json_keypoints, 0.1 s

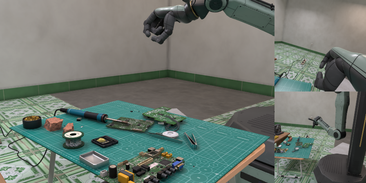R 425 -384 254, 41 -39 -82, -6 -91 40, 6, tips 22 36 128, 24 70 129, 8 52 89, -13 48 79. Camera 1086 389 289, -60 -77 -22, -79 62 0
{"arm": {"points": [376.4, -336.8, 353.4, 425.9, -372.2, 249.2, 424.3, -395.8, 259.7], "thumb": [22.3, 36.0, 127.9], "index": [24.4, 69.9, 129.4], "middle": [7.8, 52.2, 88.5], "ring": [-13.2, 48.4, 78.7]}}

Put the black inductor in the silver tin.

{"arm": {"points": [408.7, -334.8, 351.4, 458.2, -369.9, 247.2, 456.9, -393.0, 257.4], "thumb": [22.3, 39.1, 128.9], "index": [23.9, 73.2, 130.8], "middle": [7.8, 52.5, 90.2], "ring": [-13.5, 48.4, 80.3]}}
